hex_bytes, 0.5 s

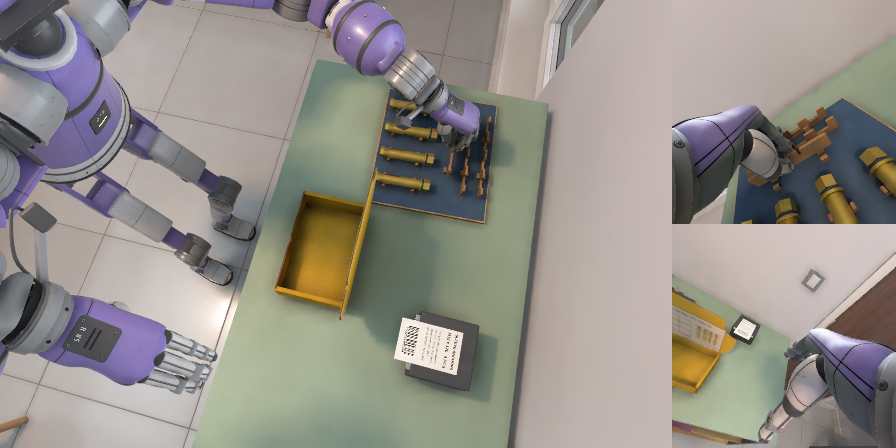R -221 536 35, 0 100 0, 92 0 -40, 96, tips 15 -12 123, 21 106 124, 4 106 125, -13 107 122. L 234 852 469, 11 99 -3, -97 11 21, 0, tips 15 -39 124, 24 -53 125, 7 -53 125, -10 -40 63. Base. Camera 912, -3 95 32, 100 3 0

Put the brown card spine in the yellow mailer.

8008008008008008000008008008008008008008008008008008008008839C76BF81C871C33FFF7F47FF80A7FD8107FA8008008008007F97C2800800800
